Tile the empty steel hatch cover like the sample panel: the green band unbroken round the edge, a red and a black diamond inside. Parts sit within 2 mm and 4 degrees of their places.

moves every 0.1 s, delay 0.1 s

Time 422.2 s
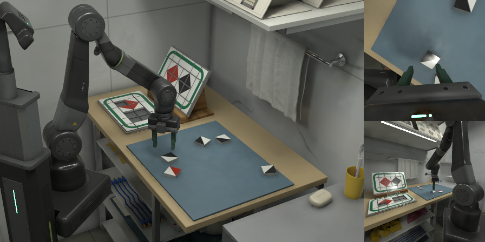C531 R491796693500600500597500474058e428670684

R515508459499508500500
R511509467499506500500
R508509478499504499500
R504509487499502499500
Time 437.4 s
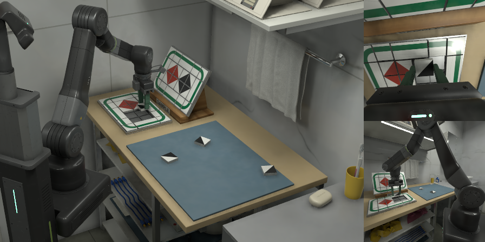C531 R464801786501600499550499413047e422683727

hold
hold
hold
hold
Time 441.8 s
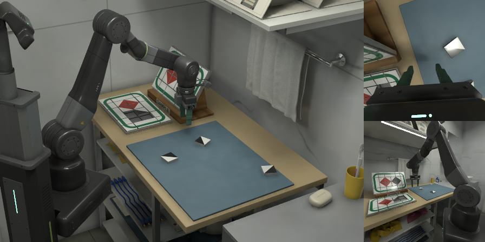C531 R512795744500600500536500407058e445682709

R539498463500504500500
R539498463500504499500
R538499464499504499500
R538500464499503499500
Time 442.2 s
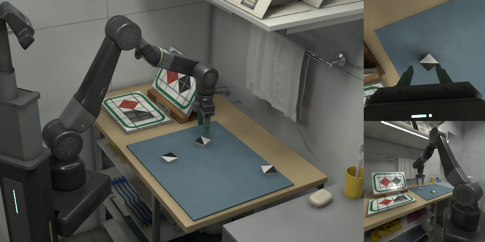C531 R531795727500600501529501404058e458687703

R539500464500503499500
R539500463500504500500
R538501463500504500500
R538501464500504499500
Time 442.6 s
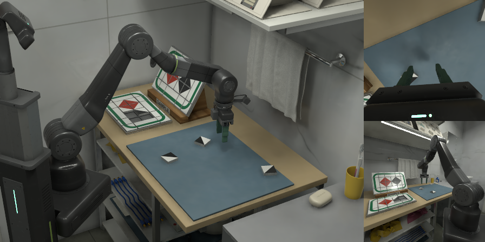C531 R549795712499600500524500403058e469694697

R539501464500504499500
R539502464499504500500
R539504464499503500500
R537505465500503499500
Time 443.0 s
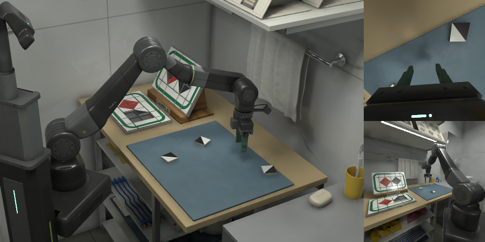C531 R564796698499600500519500402058e479702693

R536505465500503499500
R532506469500503499500
R527508474500503499500
R519508481
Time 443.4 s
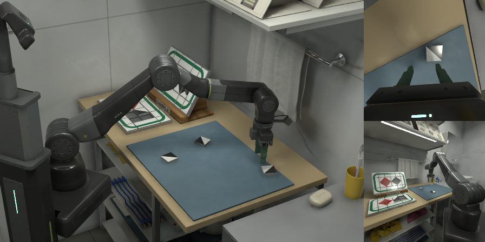C531 R580799684500600500515500401058e490716687

R512508488500501500500
R506509494
R502510497
R499508499
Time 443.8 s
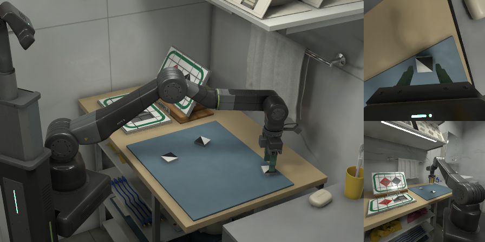C531 R587803679499600500513500401058e496725684

R499507500
R499505500
R499504500
R499502500
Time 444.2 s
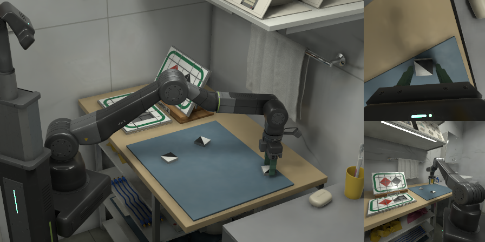C531 R587806678500600500513500401058e497726684

hold
hold
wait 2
R498498500
R497498500
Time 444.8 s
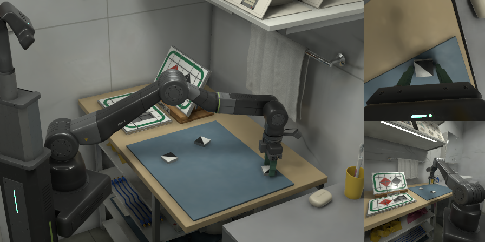C531 R587807678500600500513500401058e497726684

hold
hold
hold
R499499500500501500460
R499499500500501500460
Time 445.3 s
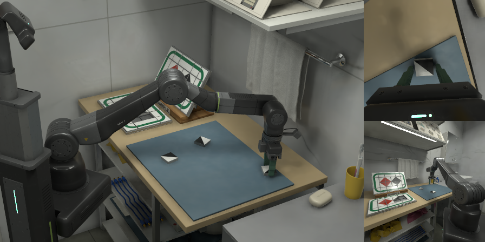C531 R586807679500600500512500401058e496726684

R499499500500500499460
R499499500500499499460
R499499500500500500490
R499499500500500500490
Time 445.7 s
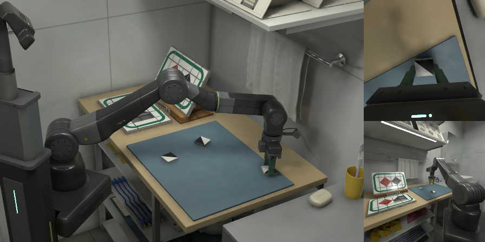C531 R586807679500600500513500401047e496726684

R499494500500500500490
R499486500
R493481504
R482482512500499500500
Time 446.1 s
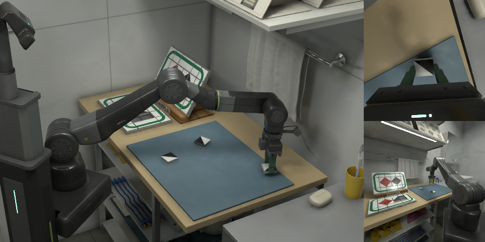C531 R586803679500600500513500401047e495723684

R470485522500497500500
R461488529500496500500
R456491533500496500500
R455493534500497500500
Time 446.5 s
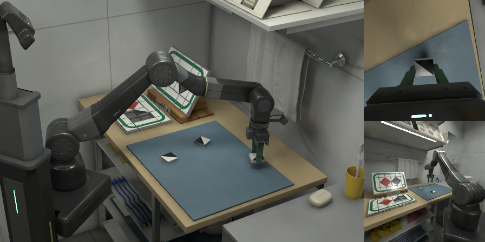C531 R573798689500600500517500401047e487711688

R455494534500497501500
R456495534500496501500
R456496533500496500500
R455496533500496500500
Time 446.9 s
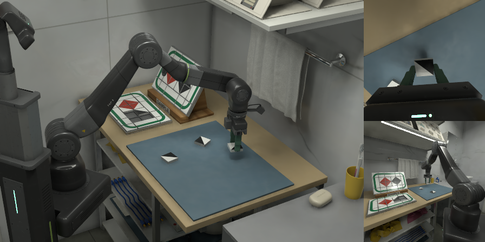C531 R554797703500600500522500402047e473697694

R455496534500497500500
R455497534500497501500
R455498534501496501500
R456498533501496500500
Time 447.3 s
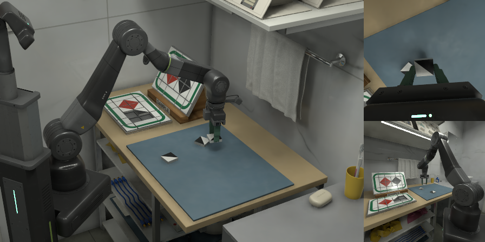C531 R535796717500600499527499404047e460688699

R456498533500496500500
R455499534500496500500
R455499534500496501500
R455499533500497501500
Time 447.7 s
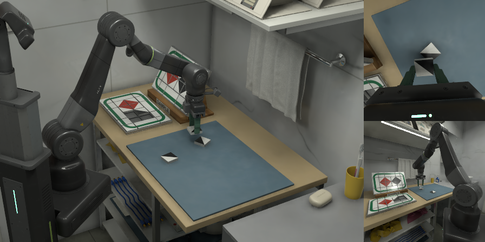C531 R516796731500600499533499405047e448682704

R456500534501497500500
R456500534501496500500
R455500534500496500500
R455501533500496501500
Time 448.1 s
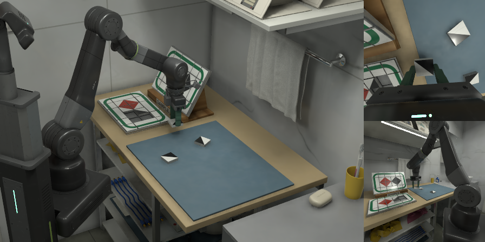C531 R497796746500600499538499407047e437679708

R455501533501496501500
R456502534501496500500
R456503534500497500500
R456503534500497501500
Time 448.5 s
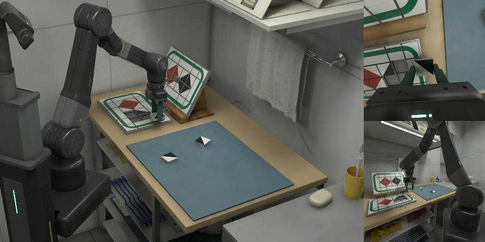C531 R475797762500600499543499410047e426677713

R457504532501496501500
R458505531501496500500
R462506528500497500500
R469507524500497501500
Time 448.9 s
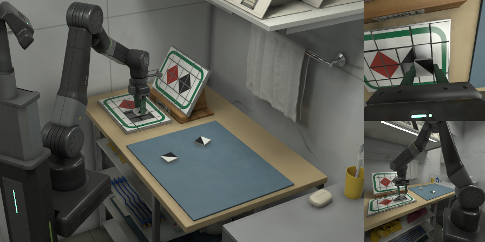C531 R457800775500600499548499412047e418678719

R477507518
R485508511501499500500
R492506505
R497502501
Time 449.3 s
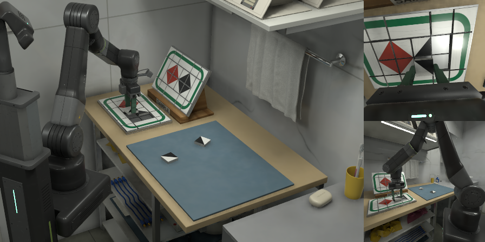C531 R450803780500600500549500413047e416680723

hold
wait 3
R501500499
hold
hold
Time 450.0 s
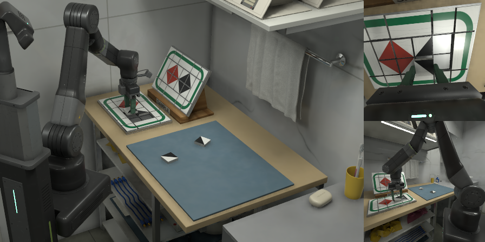C531 R450803780500600500549500413047e416680724

hold
R500501499
R500503499
R500505499
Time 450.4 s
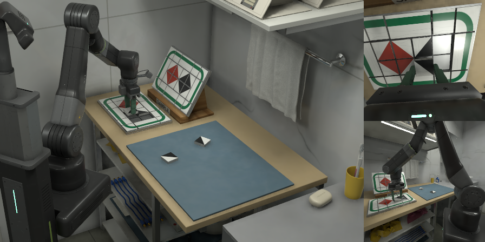C531 R450804780500600500549500413047e416680724

R500505499
R500504499
R499503499
R499503499
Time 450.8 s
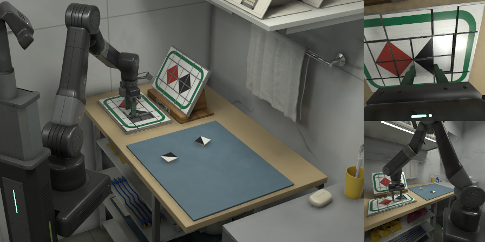C531 R450806780500600500549500413047e417681726

hold
R500500499
hold
hold
R500500499500500500511
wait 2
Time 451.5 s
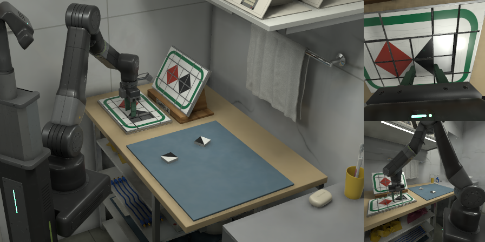C531 R450807780500600500550500413047e417681726

hold
hold
hold
R500496499
R500488499
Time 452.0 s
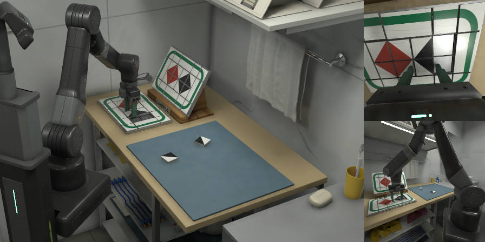C531 R450807780500600500549500413058e417681726

R505481495500499500500
R515480488500497500500
R527482480500495500500
R536486473500494500500
